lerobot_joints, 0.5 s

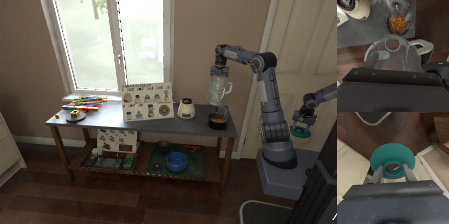R joints -34 31 10 123 -49 47 108, 343 -33 149, 23 -12 -97, 46 89 0, 55. L joints -3 18 -43 63 -4 91 137, 415 498 366, 0 0 -100, -9 -100 0, 80. Torso joints 431. Base. Camera -824 523 811, 85 22 -48, 25 -97 0
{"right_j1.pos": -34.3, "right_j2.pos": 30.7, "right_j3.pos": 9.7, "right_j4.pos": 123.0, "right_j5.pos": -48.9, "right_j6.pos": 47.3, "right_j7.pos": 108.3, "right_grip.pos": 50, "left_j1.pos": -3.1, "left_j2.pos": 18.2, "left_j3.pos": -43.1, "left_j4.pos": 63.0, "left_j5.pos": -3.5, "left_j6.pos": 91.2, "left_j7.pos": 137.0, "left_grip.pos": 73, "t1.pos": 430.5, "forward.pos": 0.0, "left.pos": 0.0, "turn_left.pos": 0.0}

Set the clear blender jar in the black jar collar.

{"right_j1.pos": -34.3, "right_j2.pos": 30.7, "right_j3.pos": 9.7, "right_j4.pos": 123.0, "right_j5.pos": -48.9, "right_j6.pos": 47.3, "right_j7.pos": 108.3, "right_grip.pos": 41, "left_j1.pos": -3.1, "left_j2.pos": 18.1, "left_j3.pos": -43.1, "left_j4.pos": 62.9, "left_j5.pos": -3.5, "left_j6.pos": 91.3, "left_j7.pos": 137.0, "left_grip.pos": 76, "t1.pos": 430.7, "forward.pos": 14.7, "left.pos": -7.5, "turn_left.pos": 0.2}
